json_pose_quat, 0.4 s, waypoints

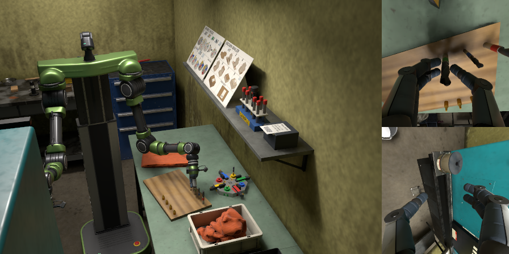R 777 -342 250, 67 -7 -74, 74 -7 67, 70, tips 0 -44 146, 12 43 147, -12 43 147. L 478 452 74, 0 0 -100, 97 -25 0, 17, tips 0 18 145, 12 -16 146, -12 -16 147. Base. Camera 2133 -184 1386, -83 31 -46, 36 93 -1
{"right": {"position": [0.777, -0.342, 0.250], "rotation": [0.270, 0.690, 0.627, 0.240], "gripper": 0.070, "thumb": [0.000, -0.044, 0.146], "index": [0.012, 0.043, 0.147], "middle": [-0.012, 0.043, 0.147]}, "left": {"position": [0.478, 0.452, 0.074], "rotation": [0.000, 0.790, 0.613, 0.000], "gripper": 0.017, "thumb": [0.000, 0.018, 0.145], "index": [0.012, -0.016, 0.146], "middle": [-0.012, -0.016, 0.147]}, "base": [0.000, 0.000, 0.000]}

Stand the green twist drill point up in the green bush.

{"right": {"thumb": [0.000, -0.045, 0.146], "index": [0.012, 0.044, 0.147], "middle": [-0.012, 0.044, 0.147]}, "left": {"position": [0.479, 0.452, 0.073], "rotation": [0.000, 0.793, 0.610, 0.000], "gripper": 0.004, "thumb": [0.000, 0.010, 0.145], "index": [0.012, -0.010, 0.146], "middle": [-0.012, -0.008, 0.147]}}
